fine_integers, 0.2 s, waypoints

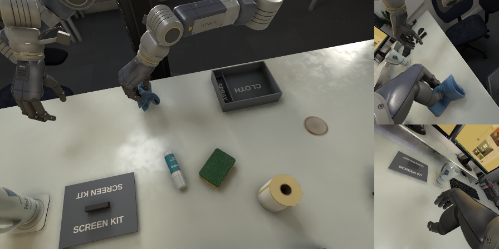R 328 -402 851, 0 0 -100, 77 -63 0, 50, tips 15 14 125, 21 79 125, 4 79 125, -12 80 122, -28 82 109. L 349 -174 803, 0 0 -100, 16 99 0, 9, tips 15 -26 125, 22 -50 126, 4 -50 126, -13 -48 122, -28 -49 110. Camera 798 -208 1296, -47 20 -86, 46 89 -5
32774,-40248,85054,28375,13454,-27,4957,1515,1446,12450,2076,7905,12513,391,7902,12519,-1227,8032,12176,-2794,8156,10918,34854,-17377,80271,-2510,-31309,36,902,1485,-2638,12464,2159,-5044,12570,369,-5035,12595,-1300,-4829,12221,-2794,-4851,10957

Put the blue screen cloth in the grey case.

32777,-40199,85047,28353,13565,-33,4947,1511,1359,12396,2113,7976,12562,389,7889,12519,-1224,8038,12172,-2817,8103,10958,36008,-14089,83113,-2437,-31313,14,0,2114,-7644,9951,1755,-2258,11072,541,-3364,11790,-1272,-4716,12172,-2786,-4847,10957
